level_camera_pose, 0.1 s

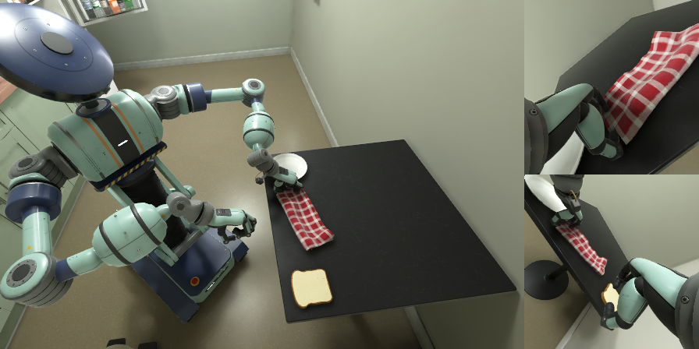R -94 674 351, 24 92 -29, 93 -14 34, 18, tips 17 24 107, 17 70 108, 6 44 75, -10 40 66. L 64 828 630, 3 100 -1, -100 3 0, 26, tips 16 -19 106, 16 -76 107, 6 -44 74, -10 -40 66. Camera 826, -4 75 66, 100 5 0
R477669338524592471593486534018t500500500i500500500m500500500r500500500 L516707408503600499400503500026t500500500i500500500m500500500r500500500

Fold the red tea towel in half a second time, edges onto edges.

R477669338524593471593486534018t500500501i499501500r500500499 L516708408503600499400503500020t500496499i500505499m500500498r500500497
